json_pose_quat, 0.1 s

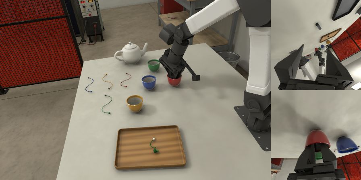R 276 -589 26, 23 -32 -92, 80 60 -1, 17. L 220 37 108, 33 -71 -63, 81 -13 57, 75. Camera 433 119 510, 3 -81 -59, -99 4 -11
{"right": {"position": [0.276, -0.589, 0.026], "rotation": [0.179, 0.435, 0.877, -0.092], "gripper": 0.017}, "left": {"position": [0.220, 0.037, 0.108], "rotation": [0.427, 0.750, 0.501, -0.067], "gripper": 0.075}}

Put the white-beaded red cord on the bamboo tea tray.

{"right": {"position": [0.278, -0.590, 0.024], "rotation": [0.184, 0.435, 0.877, -0.093]}}
